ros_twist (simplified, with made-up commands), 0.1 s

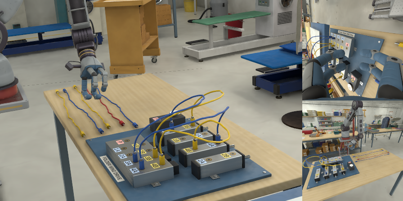R 518 -36 163, -5 -71 -71, -22 70 -68, 32, tips 18 -24 131, 18 24 130, -18 24 131, -18 -24 130. Base. Camera 151 -1615 661, 32 89 -31, 93 -36 -7

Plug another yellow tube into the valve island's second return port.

twist: {linear: {x: 0.046, y: 0.116, z: -0.016}, angular: {x: -0.03, y: 0.91, z: 1.06}}
gripper: {position: 0.032}
thumb: {thumb_x: 0.000, thumb_y: 0.000, thumb_z: 0.000}
index: {index_x: 0.000, index_y: 0.000, index_z: 0.000}
middle: {middle_x: 0.000, middle_y: 0.000, middle_z: 0.000}
ring: {ring_x: 0.000, ring_y: 0.000, ring_z: 0.000}
cmd_vel: {linear: {x: 0.000, y: 0.000}, angular: {z: 0.00}}
